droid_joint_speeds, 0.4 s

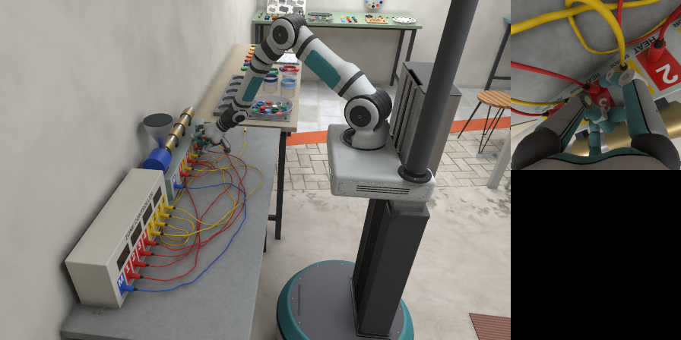R joints 30 52 101 -57 -24 33, 688 -265 50, 70 -2 -71, 71 -1 70, 38, tips 0 28 100, 22 -9 144, 15 20 106, -17 21 107, -19 -5 147. Torso joints 736. Base. Camera 289 1096 872, 9 -82 -56, -99 -11 0

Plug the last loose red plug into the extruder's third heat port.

[0.06, -0.05, 0.15, 0.12, -0.09, -0.21, 0.76, 0.000, 0.000, 0.000, 0.000, 0.000, 0.000, 0.000, 0.000, 0.000, 0.000, 0.000, 0.000, -0.017, -0.015, -0.005, 0.000, 0.000, 0.000, 0.000]
